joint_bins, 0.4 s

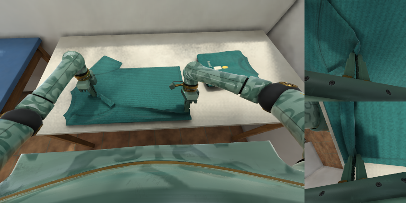R joints 54 33 -79 80 117 -113 -7, 363 -200 834, -48 0 -88, 88 1 -48, 5. L joints 41 29 -37 69 88 -122 -30, 478 305 849, -17 -1 -99, 99 -1 -17, 5. Torso joints 408. Base. Camera 108 -3 1426, 46 -2 -89, -5 -100 0

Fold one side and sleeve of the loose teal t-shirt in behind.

128 122 128 114 132 125 121 17 134 119 127 104 109 149 106 16 128 128 128 128
